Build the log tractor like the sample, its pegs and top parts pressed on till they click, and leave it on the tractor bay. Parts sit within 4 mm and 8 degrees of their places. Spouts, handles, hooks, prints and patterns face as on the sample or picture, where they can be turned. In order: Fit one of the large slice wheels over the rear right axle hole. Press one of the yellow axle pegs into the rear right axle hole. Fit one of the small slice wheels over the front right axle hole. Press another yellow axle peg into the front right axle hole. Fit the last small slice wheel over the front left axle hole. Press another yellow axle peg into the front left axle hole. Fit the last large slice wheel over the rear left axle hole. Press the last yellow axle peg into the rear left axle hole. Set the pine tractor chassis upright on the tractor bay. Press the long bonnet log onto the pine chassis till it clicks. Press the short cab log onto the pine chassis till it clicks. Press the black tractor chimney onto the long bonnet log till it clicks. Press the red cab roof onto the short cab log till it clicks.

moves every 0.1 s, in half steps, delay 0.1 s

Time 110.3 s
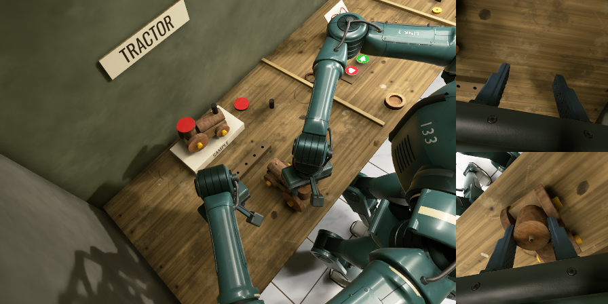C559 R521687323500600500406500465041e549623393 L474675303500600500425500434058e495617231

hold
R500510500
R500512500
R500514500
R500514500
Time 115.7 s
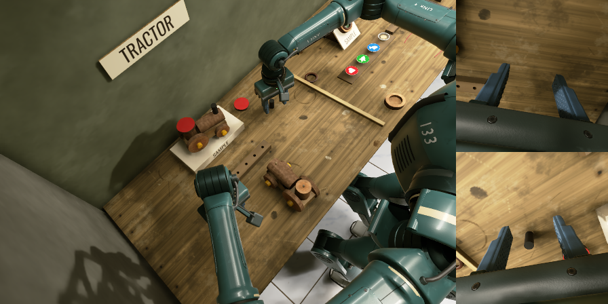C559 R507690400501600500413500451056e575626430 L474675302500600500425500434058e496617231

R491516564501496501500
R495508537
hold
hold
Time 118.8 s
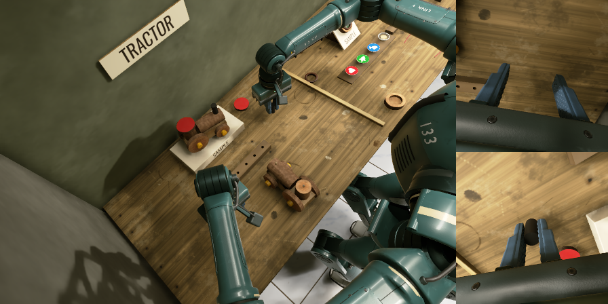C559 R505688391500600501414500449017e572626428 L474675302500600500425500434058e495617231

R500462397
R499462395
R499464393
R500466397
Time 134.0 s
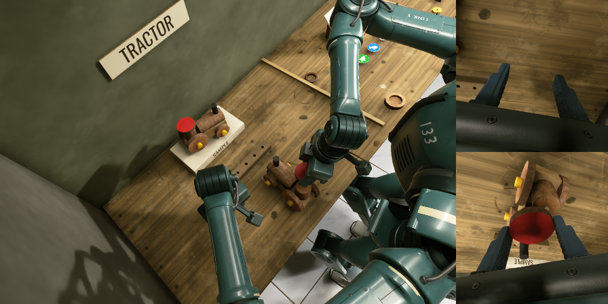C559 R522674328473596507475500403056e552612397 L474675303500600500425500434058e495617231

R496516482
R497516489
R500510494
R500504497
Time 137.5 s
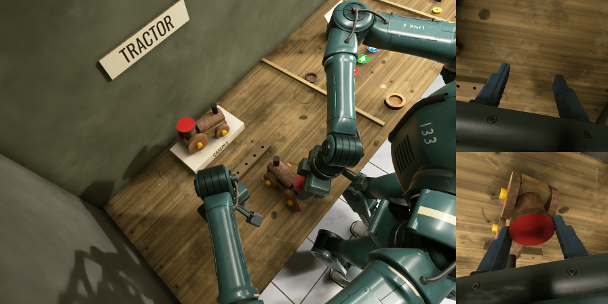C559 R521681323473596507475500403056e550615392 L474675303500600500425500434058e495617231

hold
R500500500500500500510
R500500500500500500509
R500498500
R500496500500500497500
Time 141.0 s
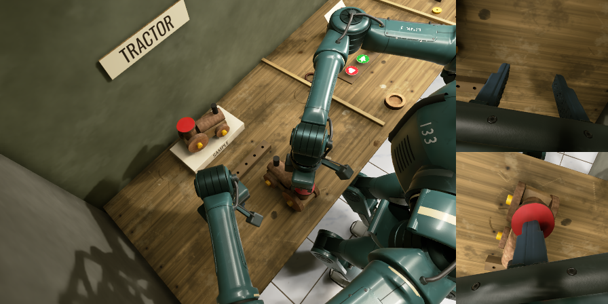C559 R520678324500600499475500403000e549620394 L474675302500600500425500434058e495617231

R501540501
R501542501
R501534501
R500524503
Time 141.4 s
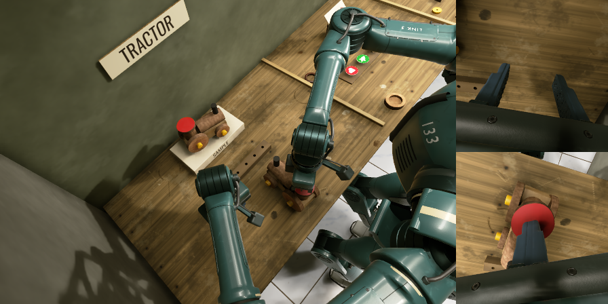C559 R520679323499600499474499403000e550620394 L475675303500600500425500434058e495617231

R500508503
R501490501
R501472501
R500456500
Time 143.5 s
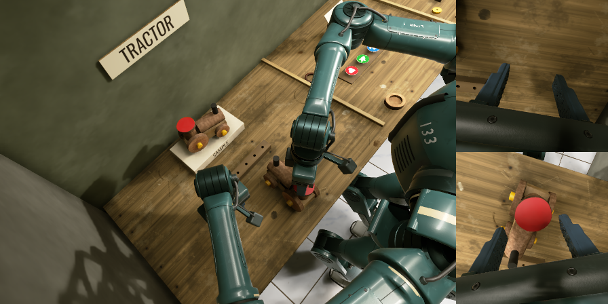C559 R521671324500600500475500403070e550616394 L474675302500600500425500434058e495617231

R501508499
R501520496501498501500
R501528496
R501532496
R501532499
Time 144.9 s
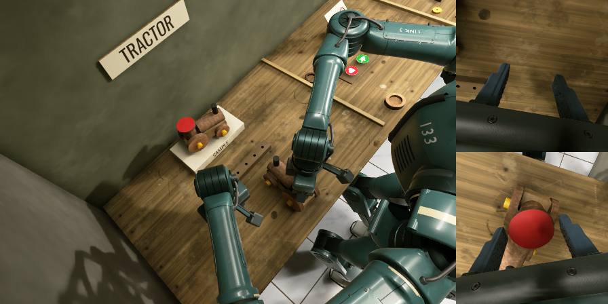C559 R521681323500600500475500403065e549621393 L474675302500600500425500434058e495617231

R500500500500500500460
R500500500500500500490
R500500500500500500490
R500498500500500500490
R500496500
R500494500
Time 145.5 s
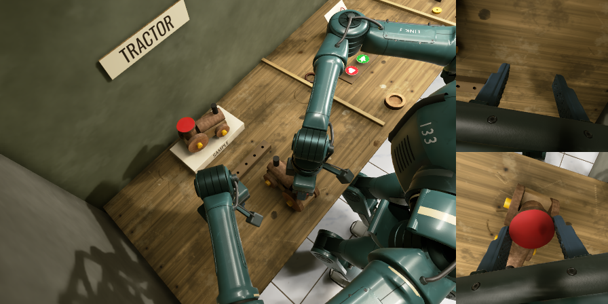C559 R521681323500600500475500403056e549621393 L474675303500600500425500434058e495617231

hold
hold
hold
hold
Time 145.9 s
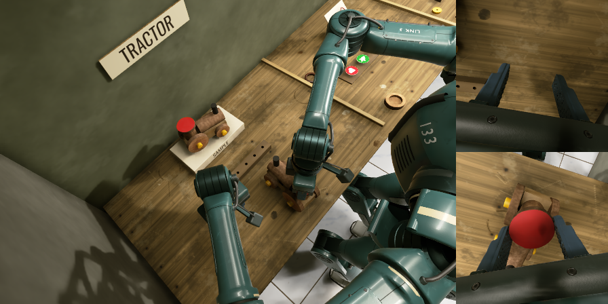C559 R521681323500600500475500403056e549621393 L474675302500600500425500434058e495617231

hold
hold
hold
hold
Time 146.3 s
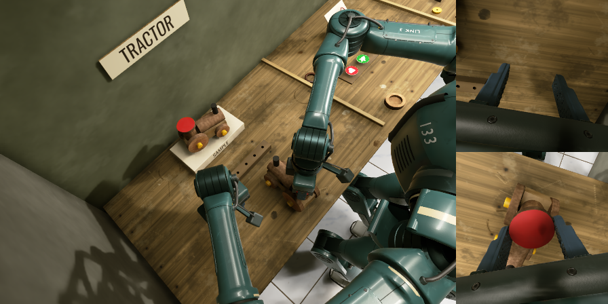C559 R521681323500600500475500403056e549621393 L474675303500600500425500434058e495617231

R500502500500500500514
R500504500
hold
R500500500
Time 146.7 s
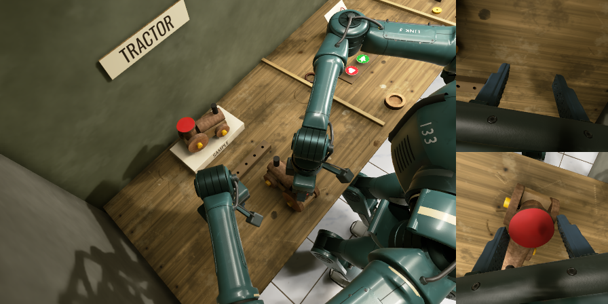C559 R521681323500600500475500403069e549621393 L474675303500600500425500434058e495617231

R500488500
R497476503
R483462520
R468454541
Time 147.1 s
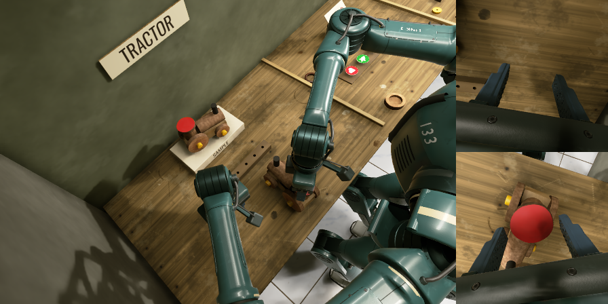C559 R520678323500600500476500403070e549620393 L474675302500600500425500434058e495617231

R451466561
R439484574
R444496568
R455500554
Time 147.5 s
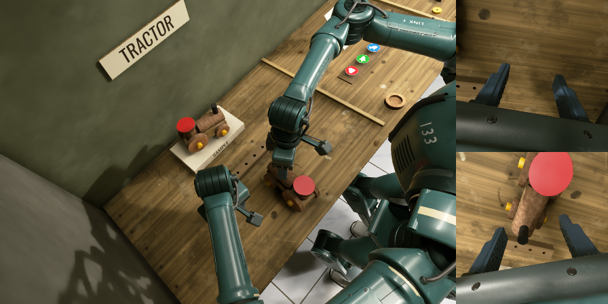C559 R509671337500600500475500403070e552617399 L474675303500600500425500434058e495617231

R475500531
hold
R499500501
hold
R500502500500500500461
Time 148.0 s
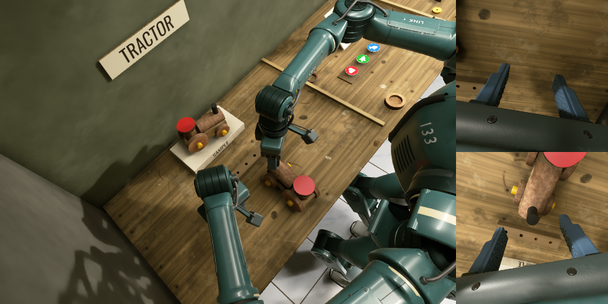C559 R504671343500600500476500403070e553618401 L474675302500600500425500434058e495617231

R500516497
R501532496
R501536499
R501534499
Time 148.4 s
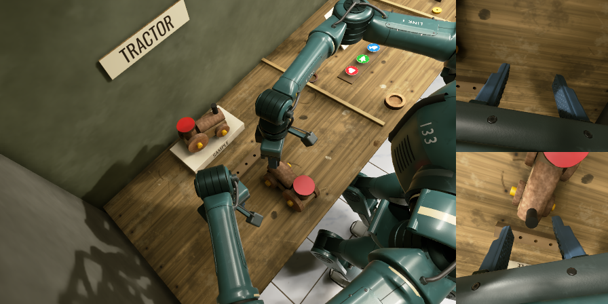C559 R504675342500600500475500403048e552619401 L474675302500600500425500434058e495617231

R500532500
R500530500
R500518500
hold
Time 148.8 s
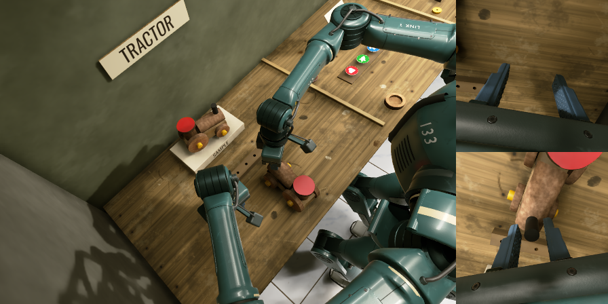C559 R504682342500600500476500403031e552623401 L474675302500600500425500434058e495617231

hold
hold
R500500500500500500469
hold
hold
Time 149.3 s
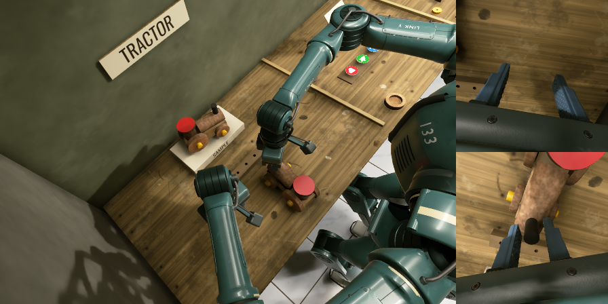C559 R504683342500600500476500403026e552623401 L474675303500600500425500434058e495617231

hold
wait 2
R500498500
R500494500
hold
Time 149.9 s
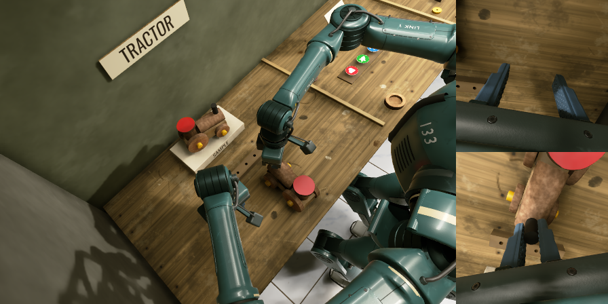C559 R504683342500600500476500403017e552623401 L474675302500600500425500434058e495617231

hold
hold
hold
R501500499500500500515
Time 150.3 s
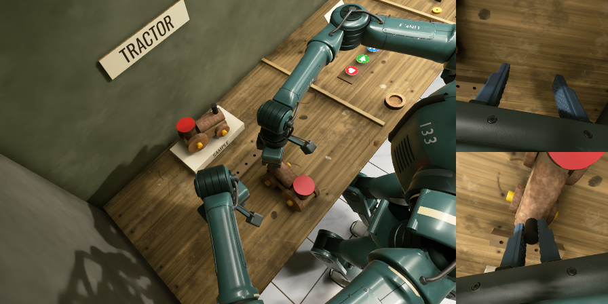C559 R504682342500600500476500403017e552623401 L474675302500600500425500434058e495617231

R501504499
R500504500
R500498500
R500476500
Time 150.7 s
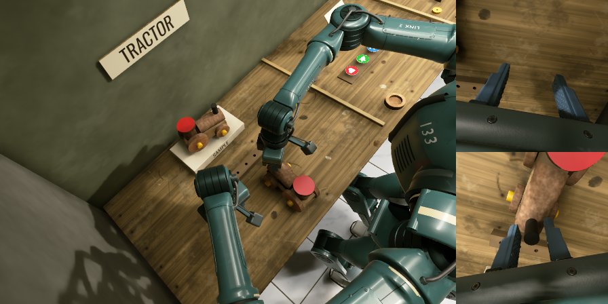C559 R504683342500600500476500403032e552623401 L474675302500600500425500434058e495617231

R500452500
R500428500
R499416501
R500422500
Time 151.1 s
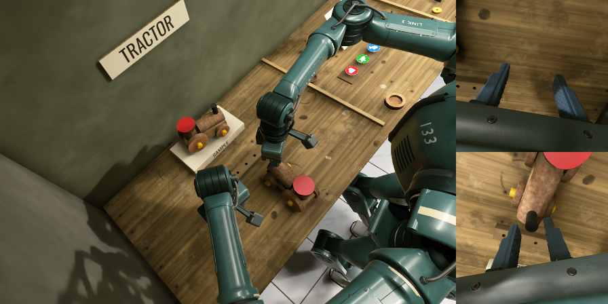C559 R505673342500600500476500403032e552618401 L474675303500600500425500434058e495617231

R500442500
R500468500
hold
hold
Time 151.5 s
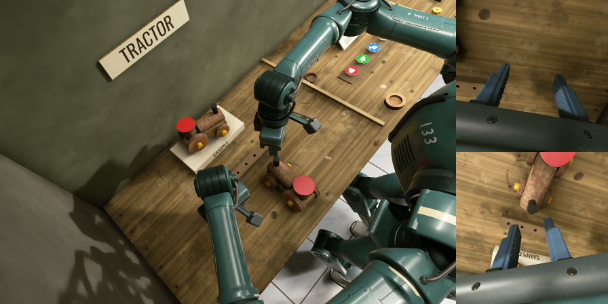C559 R505660342500600500476500403032e553612400 L474675302500600500425500434058e495617231

hold
hold
hold
hold
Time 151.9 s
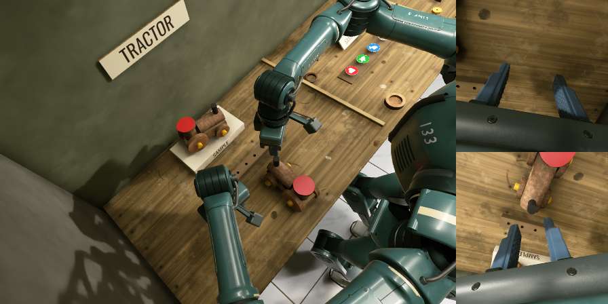C559 R505660342500600500476500403032e553612400 L474675302500600500425500434058e495617231

hold
hold
hold
hold
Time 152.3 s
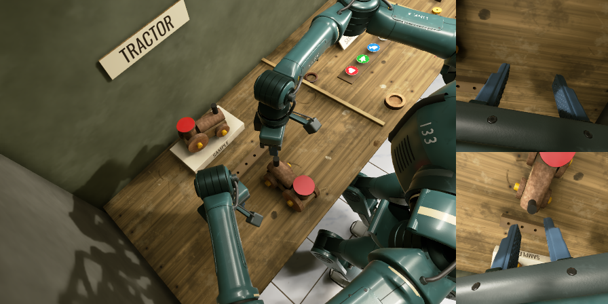C559 R505660342500600500476500403032e553612400 L474675302500600500425500434058e495617231

done
